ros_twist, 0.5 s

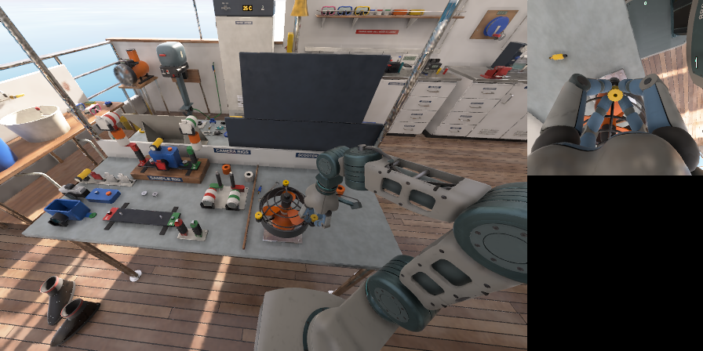R 388 50 179, 0 0 -100, -44 90 0, 23, tips 0 -21 157, 21 0 157, 0 21 157, -21 0 157. Base. Head 9 45. Camera 20 176 734, 70 11 -71, 16 -99 0

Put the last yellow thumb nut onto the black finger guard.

twist: {linear: {x: 0.000, y: 0.001, z: -0.022}, angular: {x: 0.00, y: 0.00, z: -0.04}}
gripper: {position: 0.008}
thumb: {thumb_x: 0.000, thumb_y: 0.000, thumb_z: 0.000}
index: {index_x: 0.000, index_y: 0.000, index_z: 0.000}
middle: {middle_x: 0.000, middle_y: 0.000, middle_z: 0.000}
ring: {ring_x: 0.000, ring_y: 0.000, ring_z: 0.000}
cmd_vel: {linear: {x: 0.000, y: 0.000}, angular: {z: 0.000}}
head: {pan: 0.00, tilt: 0.00}
